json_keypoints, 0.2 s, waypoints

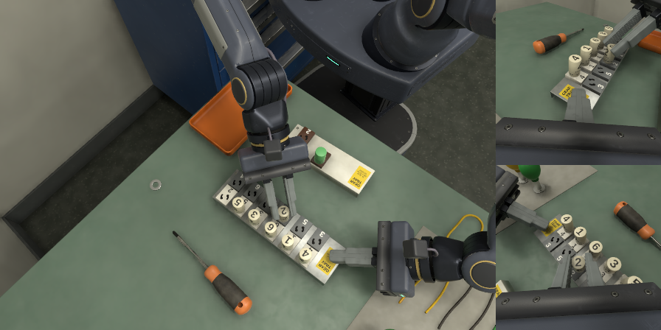R 517 271 67, 31 62 -72, 89 -45 0, 20. L 496 389 36, 58 -66 -48, -75 -66 -1, 0. Camera 671 431 737, -22 -36 -91, -77 63 -7
{"right": {"points": [479.8, 196.9, 153.0, 499.8, 280.1, 66.5, 535.1, 262.3, 66.6]}, "left": {"points": [426.0, 468.1, 93.3, 488.3, 382.3, 36.2, 503.3, 395.4, 36.3]}}

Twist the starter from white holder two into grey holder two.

{"right": {"points": [467.9, 204.9, 152.3, 509.3, 277.7, 65.7, 525.4, 265.8, 65.7]}, "left": {"points": [425.6, 467.4, 87.2, 487.0, 382.5, 27.6, 502.1, 395.8, 27.6]}}
